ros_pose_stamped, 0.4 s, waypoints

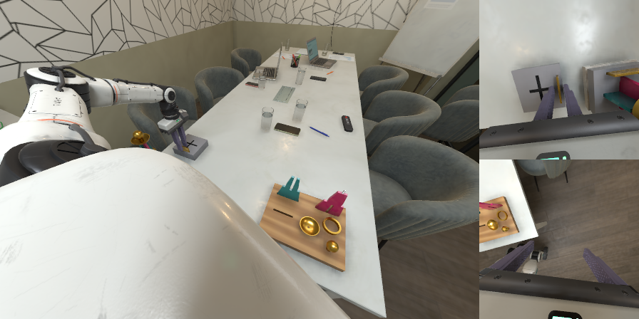R 465 -345 342, 0 0 -100, 0 -100 0, 128. L 304 684 69, 0 -1 -100, -92 -40 1, 24. Base. Head 48 47. Camera 123 60 597, 46 51 -73, 75 -67 0
right_pose: {position: {x: 0.4649, y: -0.3446, z: 0.3424}, orientation: {x: -1.000, y: 0.001, z: 0.000, w: 0.000}}
right_gripper: {position: 0.1280}
left_pose: {position: {x: 0.3039, y: 0.6843, z: 0.0688}, orientation: {x: 0.835, y: -0.550, z: 0.000, w: 0.004}}
left_gripper: {position: 0.0237}
base: {forward: 0.0000, left: 0.0000, turn_left: 0.000}
head: {pan: 0.842, tilt: 0.817}

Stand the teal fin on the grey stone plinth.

left_pose: {position: {x: 0.3183, y: 0.6445, z: 0.1062}, orientation: {x: 0.835, y: -0.550, z: 0.001, w: 0.004}}
